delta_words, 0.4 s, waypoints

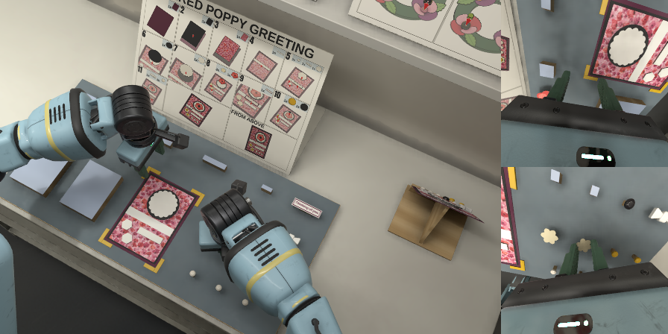R -37 1075 310, 0 100 0, 100 0 3, 24. L -212 1056 501, 0 100 -1, -48 -1 -88, 53. Base. Camera 1107, 0 91 42, 100 0 0

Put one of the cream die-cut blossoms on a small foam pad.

R right 0 tipaway 0 close 3 L left 25 away 79 tipaway 0 B500500500
